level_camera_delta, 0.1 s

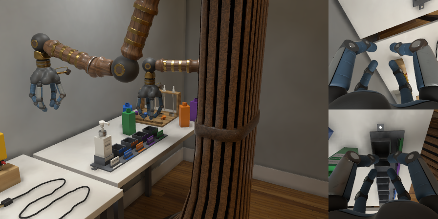R -78 564 1689, 0 100 0, 21 0 -98, 36, tips 0 -27 178, 28 0 179, 0 28 179, -34 -2 181. L -528 417 1378, 0 100 0, 99 0 -10, 50, tips 0 35 178, 34 0 179, 0 -35 179, -35 0 179. Base. Camera 698, 0 30 95, 100 0 0

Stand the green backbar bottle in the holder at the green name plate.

R456470516500504500501t500500500i500500501m500500500r505502498 L500500500500500500501t500500500i500500500m500500500r500500500 B500500500
